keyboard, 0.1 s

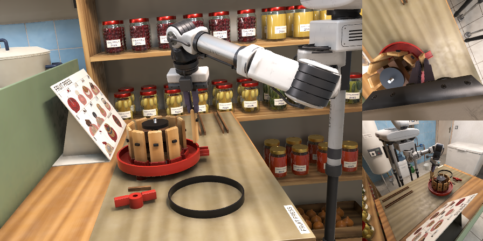R 15 253 1017, 7 96 26, 97 -1 -26, 9. Base. Camera 432, -2 27 96, 100 8 0

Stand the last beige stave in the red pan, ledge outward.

> a10 f2 s5 x9
